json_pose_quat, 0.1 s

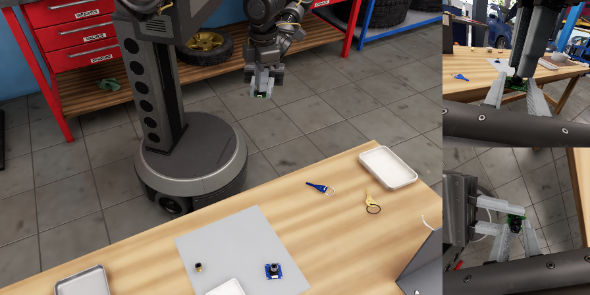R 420 -321 884, 0 0 -100, 57 -82 0, 19. L 419 -318 853, 16 -99 0, -99 -16 0, 31. Camera 601 -1041 1393, -27 65 -71, 94 35 -4
{"right": {"position": [0.420, -0.321, 0.884], "rotation": [0.002, -0.954, -0.298, -0.001], "gripper": 0.019}, "left": {"position": [0.419, -0.318, 0.853], "rotation": [0.460, 0.537, -0.458, 0.539], "gripper": 0.031}}

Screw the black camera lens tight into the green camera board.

{"right": {"position": [0.420, -0.322, 0.885], "rotation": [0.002, -0.847, -0.532, 0.000]}, "left": {"gripper": 0.026}}
